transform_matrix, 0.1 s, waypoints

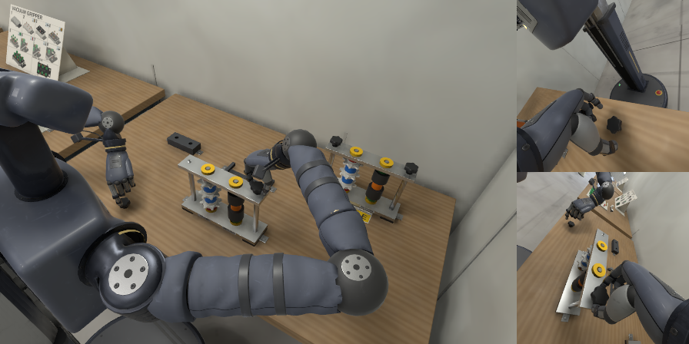R 460 -143 216, 1 1 -100, 10 99 1, 21, tips 14 19 124, 15 65 126, 7 45 63, -10 43 56, -22 42 51. L 264 248 64, 1 0 -100, 59 81 1, 47, tips 15 -4 124, 15 -89 125, 6 -44 74, -10 -40 66, -21 -39 59. Camera -30 -520 849, 58 44 -69, 64 -77 4
right matrix: -0.995 0.101 0.013 0.460 0.102 0.995 0.012 -0.143 -0.012 0.013 -1.000 0.216; gripper: 0.021; thumb: 0.014 0.019 0.124; index: 0.015 0.065 0.126; middle: 0.007 0.045 0.063; ring: -0.010 0.043 0.056; little: -0.022 0.042 0.051
left matrix: -0.811 0.585 0.006 0.264 0.585 0.811 0.003 0.248 -0.003 0.006 -1.000 0.064; gripper: 0.047; thumb: 0.015 -0.004 0.124; index: 0.015 -0.089 0.125; middle: 0.006 -0.044 0.074; ring: -0.010 -0.040 0.066; little: -0.021 -0.039 0.059

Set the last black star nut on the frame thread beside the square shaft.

right matrix: -0.995 0.100 -0.001 0.460 0.100 0.995 0.002 -0.144 0.001 0.002 -1.000 0.215; gripper: 0.007; thumb: 0.016 0.038 0.120; index: 0.018 0.046 0.120; ring: -0.010 0.042 0.056
left matrix: -0.814 0.581 0.000 0.264 0.581 0.814 0.001 0.247 0.000 0.001 -1.000 0.043; gripper: 0.029; thumb: 0.015 -0.017 0.124; index: 0.015 -0.075 0.125; middle: 0.006 -0.043 0.073
